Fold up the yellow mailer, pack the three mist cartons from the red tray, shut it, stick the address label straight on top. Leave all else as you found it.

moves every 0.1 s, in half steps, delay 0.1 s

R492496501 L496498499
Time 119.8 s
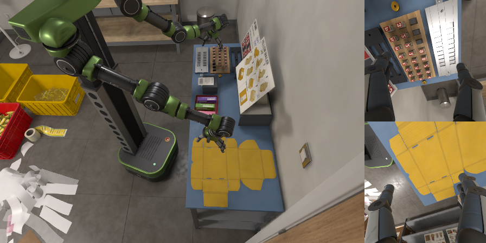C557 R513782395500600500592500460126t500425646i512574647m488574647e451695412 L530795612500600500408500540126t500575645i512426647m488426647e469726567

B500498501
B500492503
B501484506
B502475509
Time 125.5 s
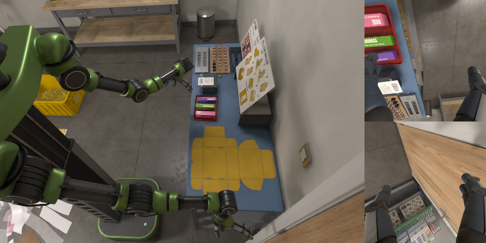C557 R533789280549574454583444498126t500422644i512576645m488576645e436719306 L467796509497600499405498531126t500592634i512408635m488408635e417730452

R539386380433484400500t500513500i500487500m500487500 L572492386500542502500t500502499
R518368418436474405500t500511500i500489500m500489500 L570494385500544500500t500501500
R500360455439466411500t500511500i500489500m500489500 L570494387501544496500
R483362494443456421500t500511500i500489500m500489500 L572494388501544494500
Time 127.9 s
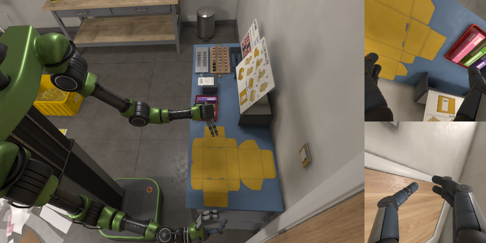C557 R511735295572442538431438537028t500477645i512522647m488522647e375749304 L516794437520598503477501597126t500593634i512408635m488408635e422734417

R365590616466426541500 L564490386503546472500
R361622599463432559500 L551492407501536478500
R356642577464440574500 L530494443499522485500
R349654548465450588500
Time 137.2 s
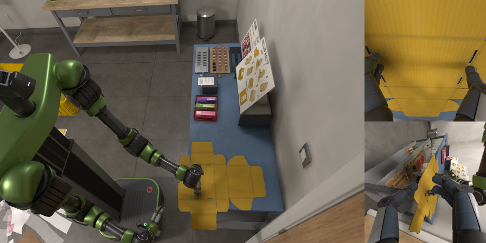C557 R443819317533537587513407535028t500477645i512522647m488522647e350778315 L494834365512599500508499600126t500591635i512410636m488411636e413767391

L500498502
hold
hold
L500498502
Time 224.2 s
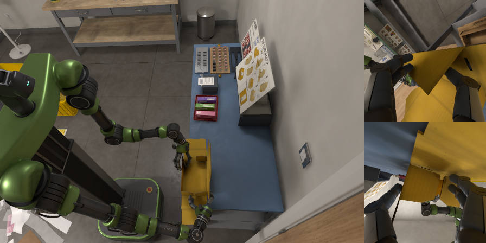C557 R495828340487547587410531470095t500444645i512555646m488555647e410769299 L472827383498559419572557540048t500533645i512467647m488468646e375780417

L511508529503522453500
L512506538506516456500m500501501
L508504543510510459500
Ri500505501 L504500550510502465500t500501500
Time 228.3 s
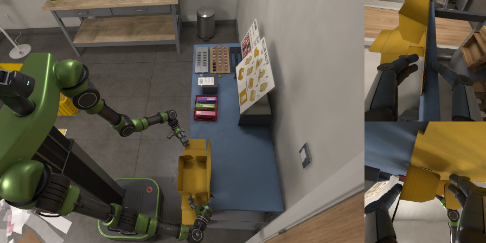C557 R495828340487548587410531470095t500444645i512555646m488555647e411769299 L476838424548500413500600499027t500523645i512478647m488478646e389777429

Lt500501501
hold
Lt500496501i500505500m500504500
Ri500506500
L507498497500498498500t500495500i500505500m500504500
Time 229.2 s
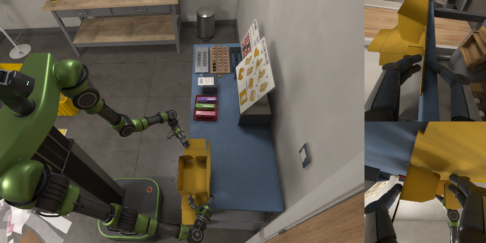C557 R495828340487548587410531469094t500444645i512555647m488555647e411769299 L476838424549501413499600500017t500519646i512486647m488485646e389778429

Lt500493499i500505500m500504500
Li500505500m500504500
Lt500494499i500501499m500504500
Lt500494499i500500499m500505500
Lt500494499m500502500
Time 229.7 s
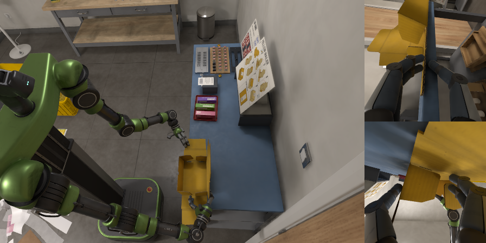C557 R495828340487548587410531469094t500444645i512555647m488555647e411769299 L476838424549500413499600500009t500515646i512490647m488489647e389777429

Lt500494500m500499500
Lt500494500
Lt500494499
Lt500497499m500502500
L509490498507498497500t500492496i500505498m500506498
L507478496517498498500t500485492i500511495m500512495
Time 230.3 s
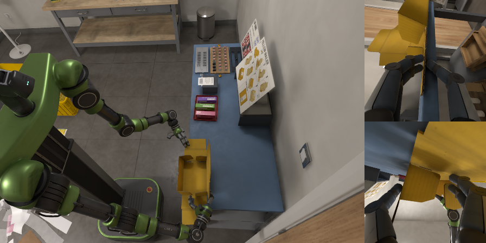C557 R495828340487548587410531469094t500444645i512555647m488555647e411769299 L476838424549500413499600500005t500511646i512489647m488489647e389778429

L508466494530498497500t500478488i500516493m500517492
L506456491540500497500i500515493m500516492
Rt500502501i500506500 L505448487547500495500
L500446482552500496500t500483491i500512494m500514493
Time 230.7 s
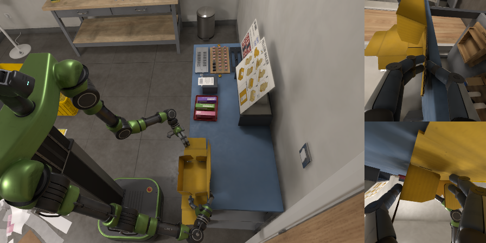C557 R496828340487548587410531470095t500444645i512555647m488555647e411769299 L477834424549512414500599514000t500507644i512492645m488492646e383779424

Ri500506500 L498442473559500495500t500482490i500513494m500515493
L498440467564500497500t500481490i500514494m500516493
L498438458569500496500
Rt500503500 L497440452571500496500m500516492
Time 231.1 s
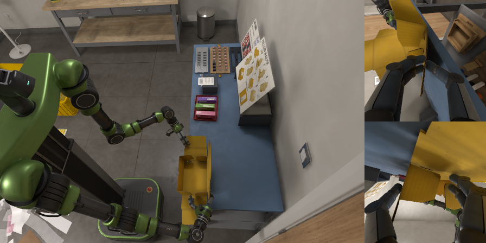C557 R496828340487548587410531469095t500443646i512556647m488555647e411769299 L477826421549538422502589545000t500507644i512493645m488492646e373780417

L496446448571500496500
L496452448566500497500
Ri500505500 L496460448563500496500
Rt500503500 L496466446561500496500
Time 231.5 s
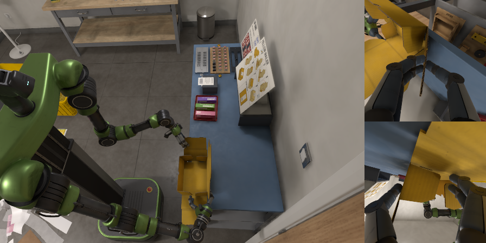C557 R496828340487548587410531469095t500443646i512556647m488555647e411769299 L477817414550565443503564577000t500507644i512493645m488492646e364780415

L497470444561500496500
L497474442561500496500
L497478444558500497500
L496484446554500496500
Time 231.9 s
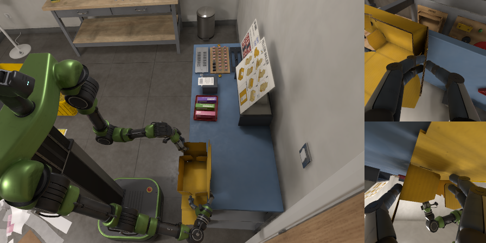C557 R496828340487548587410531469095t500443646i512555647m488555647e411769299 L476813406551580469504534594000t500507644i512493645m488492646e363780417

L497488454544500496500
L498492465533500498500
L499496487513500499500
L501502515485500501500
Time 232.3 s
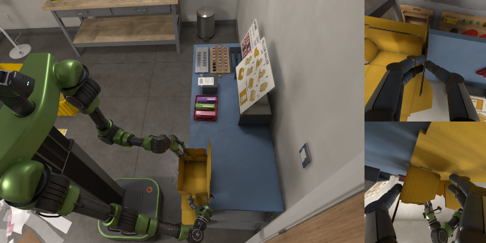C557 R496828340487548587410531469095t500444645i512555647m488555647e411769299 L476810398553585492505507600000t500507644i512493645m488492646e368780418

L503508540458500502500
L503516558442500503500t500487494i500510496m500512495
L503522564432498502500t500488494i500509496
L501528564429498504500
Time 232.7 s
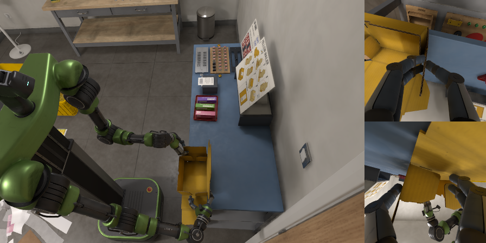C557 R496828340487548587410531469095t500444645i512555647m488555647e411769299 L476812403551583478505522597000t500507644i512493645m488492646e365780418

L502532560429498504500t500487493
L502536554434500503500t500484492i500511494m500514493
L500534543444500501500t500482491i500513494m500516492
L501528529457500500500t500482490i500514493m500517491
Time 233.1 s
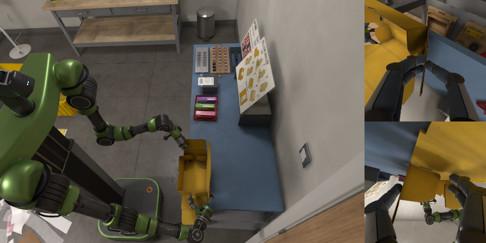C557 R496828340487548587410531469095t500444645i512555647m488555647e411769299 L477816412550569447503559581000t500507644i512493645m488492646e364780415

L500520516473500502500
R494514501t500503500 L501510506485500501500t500484492i500512495m500515493
L500504502t500486493i500510495m500513494
Lt500485493i500512495m500514494
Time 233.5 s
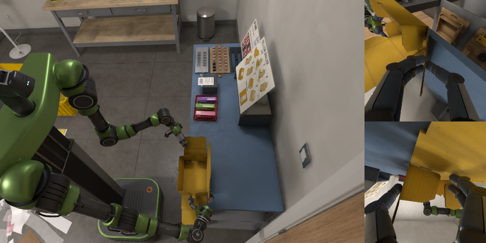C557 R496828340487548587410531469095t500444645i512555647m488555647e411769299 L477820416550557435503574567000t500507644i512493645m488492646e366780415

Lt500483491i500513494m500516492
Lt500488494i500509496m500512494
Lt500490496i500508497m500510496
Lt500497499i500503499m500503499
Lt500501500i500499500m500499500
Lt500502500i500498500m500498500
Rt500503501 Lt500503500i500497500m500497500
Ri500505499 Lt500504500i500496500m500496500
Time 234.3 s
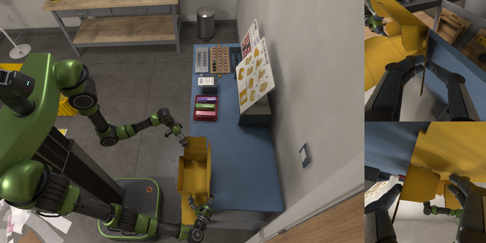C557 R496828340487548587410531469095t500444645i512555647m488555647e411769299 L477820416550556434503575567002t500509644i512491645m488490646e366780415

Lt500513500i500487500m500488500
Lt500521501i500479501m500480500
Lt500524501i500477501m500477500
Li500483501
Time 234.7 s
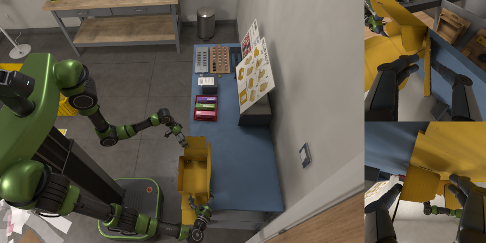C557 R495828340487547587410531470095t500443646i512555646m488555647e411769299 L477820416550556434503575567033t500525645i512476646m488476646e366780415

Ri500505500
Rt500504500 Lm500496500
hold
Lt500501500
Ri500505501 L496500499
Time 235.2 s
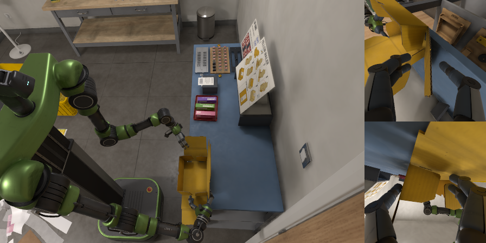C557 R495828340487547587410531470095t500444645i512555646m488555647e411769299 L477820416550556434503575567058t500538645i512463647m488463646e366780415

L481496502
L463492508
L448488510
L446488512498498501500
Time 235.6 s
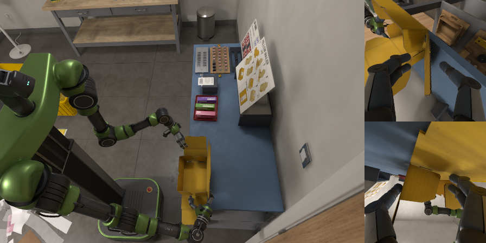C557 R496828340487548587410531469094t500444645i512555647m488555647e411769299 L473819417550556434503575567058t500538645i512463647m488463646e364780414

L453492509487492503500
L465498508472484506500
Rt500503501 L476506505455476508500
L485512503442470511500
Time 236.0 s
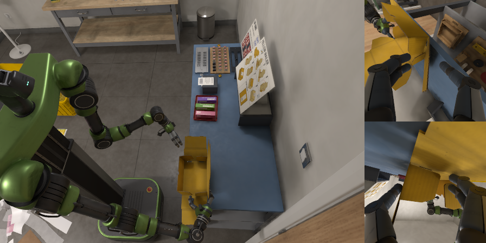C557 R495828340487548587410531469094t500444645i512555647m488555647e411769299 L466818419553551432498580560058t500538645i512463647m488463646e359779411

L489514502434466511500
L491514502431466512500
L491514502431464512500
L492514500433466513500
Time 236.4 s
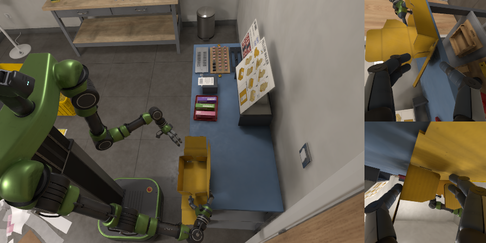C557 R495828340487548587410531469094t500444646i512555647m488555647e411769299 L464820419564529428484596524059t500538645i512463647m488463646e359779409

Rt500503500i500505499 L492514500433464513500
L492512500434466511500
L492512498432464510500
L492512498432464510500
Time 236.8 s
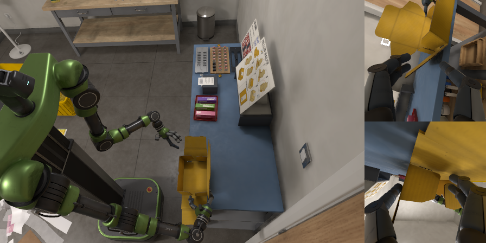C557 R495828340487547587410531470094t500444646i512555646m488555647e411769299 L463821419577507436477596482059t500538645i512463647m488463646e359779407

L490514498433464513500
L490514498433466513500
Ri500506500 L491514496433466513500
L493512496431466512500
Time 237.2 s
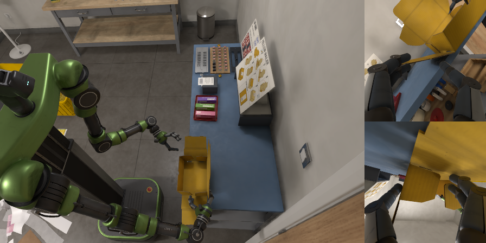C557 R495828340487547587410531470094t500444646i512555646m488555647e411769299 L462823419588490454478579442059t500538645i512463647m488463646e357778405

L493512496431464512500
Ri500506501 L495512497434466511500
L505522495442470509500
L519532496455476508500
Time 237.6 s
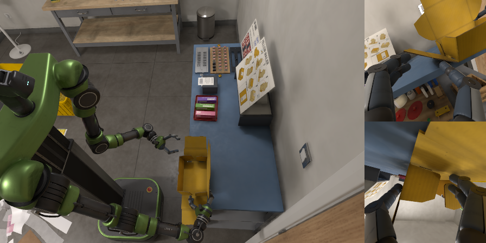C557 R495828340487547587410531470094t500444646i512555647m488555647e411769299 L462825419596483478489549413059t500538645i512463647m488463646e354777403

Ri500506500 L519530498472484506500
hold
hold
hold
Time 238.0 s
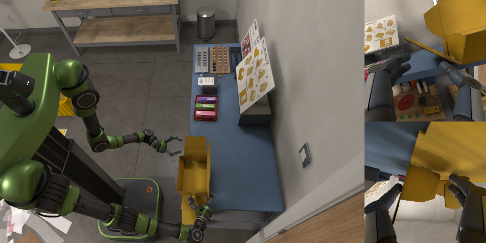C557 R496828340487548587410531469094t500444646i512555647m488555647e411769299 L464829419598483490496533406059t500538645i512463647m488463646e354778405

hold
Ri500506499 L525498498
Rt500502500 L552498496
L575496497502502500500
L581496497
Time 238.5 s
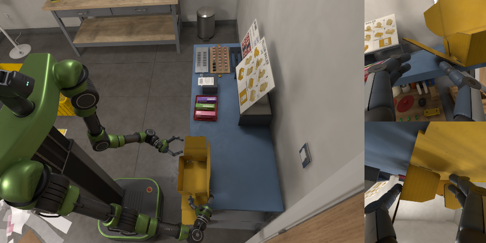C557 R495828340487548587410531469095t500443645i512555647m488555647e411769299 L469829419598483490496534406059t500538645i512463647m488463646e356778407

L581498497502502500500
L575496495504502499500
L554486490520504494500
Ri500506500 L528474484535506490500
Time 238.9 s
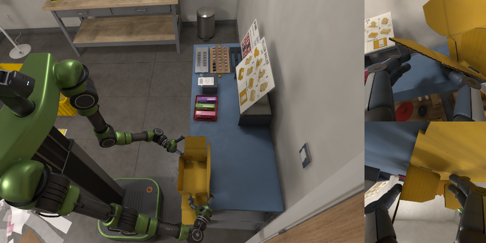C557 R495828340487547587410531470095t500444645i512555646m488555647e411769299 L482828419598483488495535407059t500538645i512463647m488463646e364780413

L509466478547508484500
Ri500506500 L500464475552510481500
Rt500503501 L500466473552512480500
L499468471552514480500
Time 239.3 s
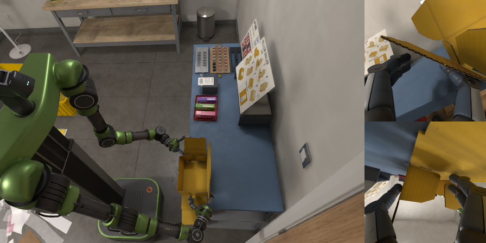C557 R495828340487547587410531470095t500443645i512555646m488555647e411769299 L484823415595479479495559419058t500538645i512463647m488463646e364780414

L499472469552514481500
L500474465553516484500t500501500
L501476463555516486500
L499478461554516488500
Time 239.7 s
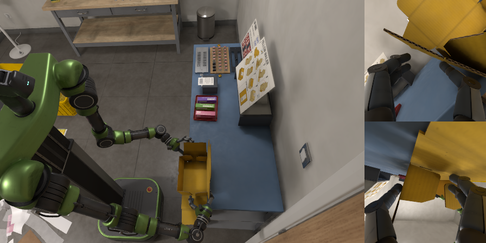C557 R496828340487547587410531470095t500444646i512555646m488555647e411769299 L484818409591478464497581441058t500538645i512463647m488463646e362779413

L500480459554514490500
Rt500503500 L500482459551512492500
L499488471536508494500t500502500
L500492484519504496500
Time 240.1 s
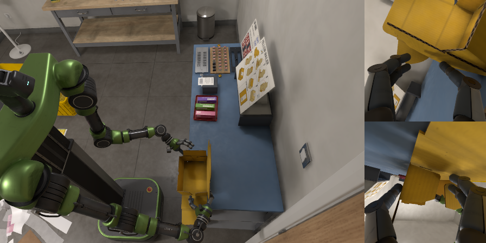C557 R496828340487547587410531470095t500444646i512555646m488555647e411769299 L484815403586486452498595469057t500537645i512463647m488463646e358779413

hold
Lt500504501
hold
Lt500505501
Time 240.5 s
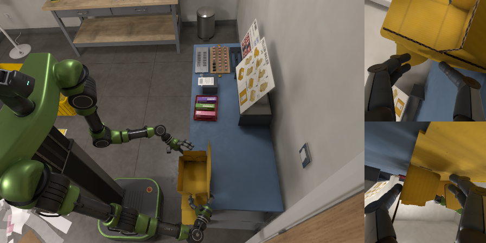C557 R496828340487548587410531470094t500444645i512556646m488555647e411769299 L484815402586488450499597475056t500536645i512463647m488463646e357779413

Lt500506501
hold
Lt500506501
Lt500507500
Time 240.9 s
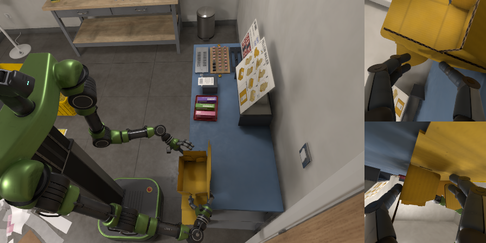C557 R496828340487548587410531470095t500444645i512556646m488555647e411769299 L484815402586488450499597475057t500537646i512463647m488463646e357779413

hold
hold
hold
Lt500506501
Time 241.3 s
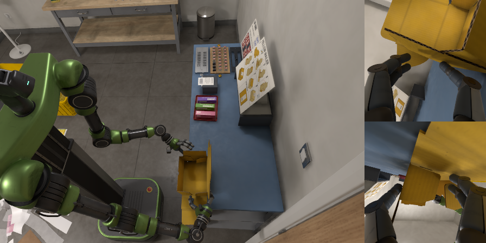C557 R496828340487548587410531470095t500444645i512556646m488555647e411769299 L484815402586488450499597475058t500538645i512463647m488463646e357779413

hold
Lt500506501
hold
L499502494
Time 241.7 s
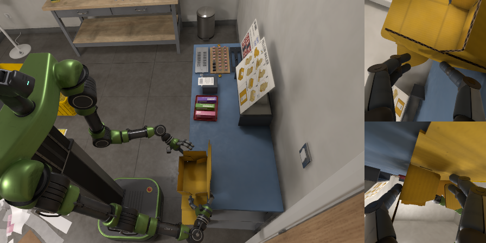C557 R496828340487548587410531470095t500444645i512556646m488555647e411769299 L484815402586488450499597475059t500538646i512463647m488463646e357779413

Lt500506500
Ri500505501
hold
Rt500503501 L500500490508504500500
Ri500505500 L499498485525510498500
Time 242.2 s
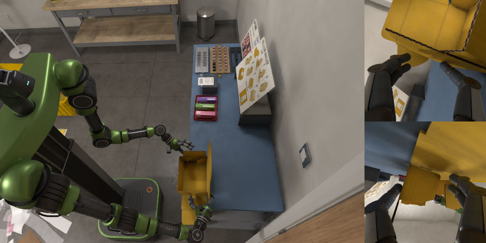C557 R496828340487548587410530469095t500443645i512556647m488555647e411769299 L484815402586488450499597476059t500539645i512463647m488463646e357779413

L500496482540518497500
L503498480546524497500
L505498481544532498500
Ri500505499 L504500482541538500500t500505501
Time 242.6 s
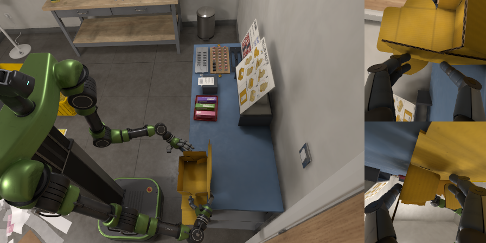C557 R496828340487548587410530469095t500443646i512555647m488555647e411769299 L485814400580499441500600498060t500539645i512463647m488463646e358779413

L506502483538542503500
L506502483537544507500
L506502483537544509500t500503500
Rt500504500 L506502483538544511500t500497499i500503499m500502500
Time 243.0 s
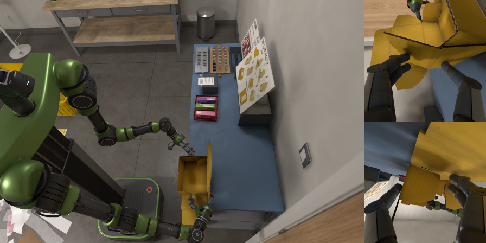C557 R496828340487548587410531470095t500443646i512556646m488555647e411769299 L485814398564516425501598522063t500542646i512461647m488463646e365780415

L507502481540540512500t500490498i500507499m500506499
L505504479545532511500t500485498i500511499m500510499
Ri500504500 L502506476550522508500t500485498i500512499m500509499
L500508473554514507500t500490499i500508499m500503500
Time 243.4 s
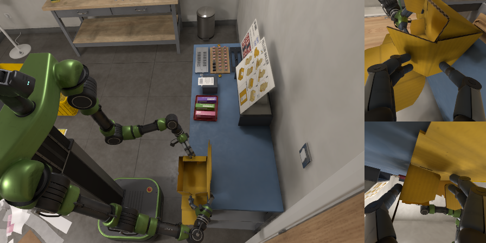C557 R496828340487548587410531470095t500444645i512556646m488555647e411769299 L486815396546539420502589545051t500535645i512465646m488470646e374780417

L499510471557508503500t500496500i500503500m500498501
L499510471557506501500t500496500i500506499m500501500
Ri500503501 L498512473558502497500t500498500i500504500m500501500
L498512475558502497500t500499500i500502500m500501500
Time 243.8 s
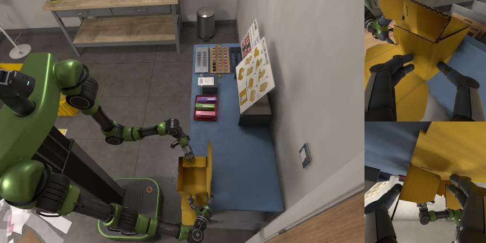C557 R496828340487548587410530469095t500443645i512556646m488555647e411769299 L486817393542563435504570571045t500533645i512469645m488471646e376780417

L499512479546500497500t500500501i500500501m500499501
Ri500503501 L500510484527500498500t500500501i500499501
Ri500503501 Lm500499500
Lt500499500m500499500
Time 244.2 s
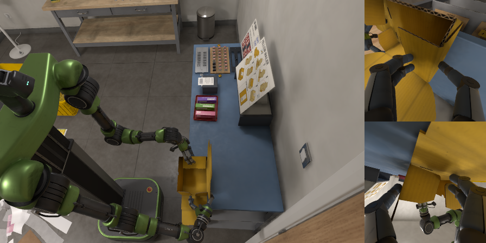C557 R496828340486548587410530469095t500443645i512556647m488555647e411769299 L486818391543576452505551586049t500535645i512468646m488471647e377780416

hold
L499510494
Lt500499500
Ri500502500
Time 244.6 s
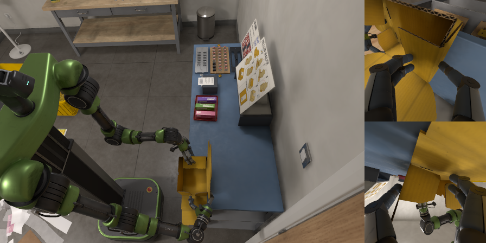C557 R496828340486548587410530469095t500443645i512556647m488555647e411768299 L486818391543576452505551586050t500536645i512468646m488470647e377780416

Rt500505501
hold
Lm500499500
Li500501501
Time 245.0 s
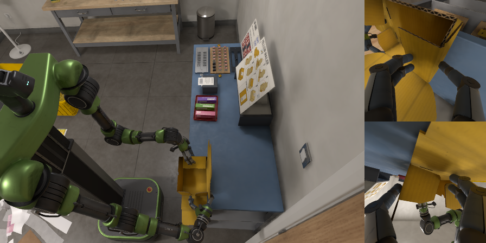C557 R496828340486548587410530469095t500443646i512556646m488555647e411769299 L486818391543576452505551586050t500536645i512468646m488470647e377780416

Rt500495501i500512500m500509500
R493514503500500492500t500491501i500516500m500511500
R495514503499504494500t500489500i500518499
R499516504498510500500t500492499i500520497
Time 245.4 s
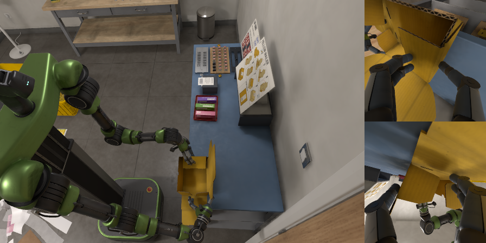C557 R496827340487548587410531469107t500436646i512557648m488564647e411769299 L486818391543576452505551586051t500536645i512467646m488469647e377780415

R503518503497514503500i500521495
R505520503497516505500t500498500i500522495
R504520501497516505500i500522493
R504520501495516505500t500503501i500508498m500499500
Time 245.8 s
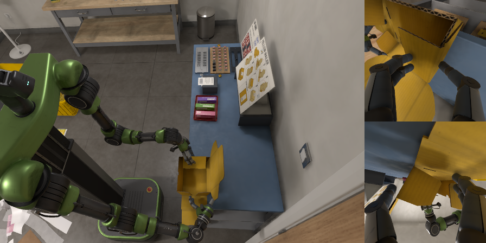C557 R498828339491549586406525475117t500430646i512563649m488566647e409769299 L486818391543577452505551586051t500536645i512467646m488469647e377780416

R500518500495514503500t500508502i500499499m500495501
R498516501t500514503i500492501m500491502
Rt500515502i500490501m500490502
Rt500495498i500503499m500505499
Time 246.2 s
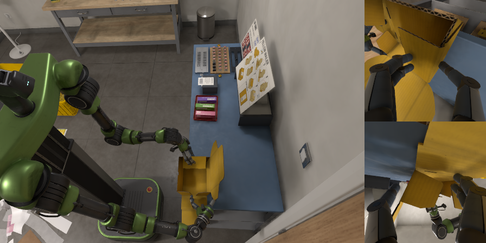C557 R499829339494551586404520481105t500440648i512563647m488560648e407771300 L486818391543576452505551586051t500536645i512467646m488469647e377780416

Ri500504499
Ri500505499
hold
Ri500504500
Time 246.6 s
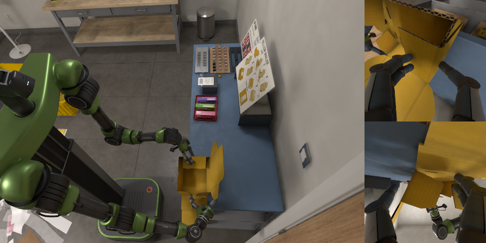C557 R499829339494551586404520481115t500433646i512565646m488566647e407771300 L486818391543576452505551586051t500536645i512467646m488469647e377780416

Rt500496500i500508500m500504500
R494510501499502498500t500487497i500517496m500513497
R494508499497506503500t500480491i500529487m500520491
R493504496496510509500t500475486i500542476m500525486
R493498494493514511500t500476484i500544467m500525484
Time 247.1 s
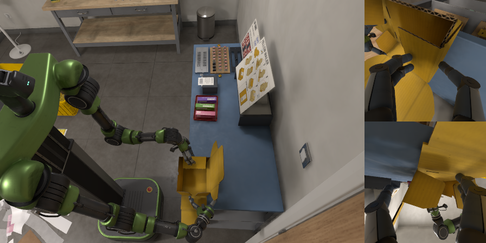C557 R500829339494552585403518482126t500421643i512572646m488578644e407771300 L486818390543576452505551586051t500536645i512466647m488469647e377780416

R492488492493516513500 Li500503500
R486488490492516515500i500502497
R478492491492514515500i500495505
R471498493494512515500i500495505
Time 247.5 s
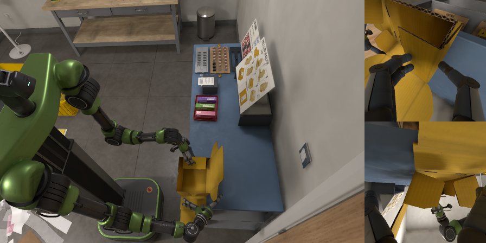C557 R498828338497555584401510490126t500398627i512610621m488602629e401774301 L486818390543576452505551586051t500536645i512466647m488469647e377780416

R470502497493510511500
R469504499494508509500
R469506501497506505500i500503497
R470506503499504504500
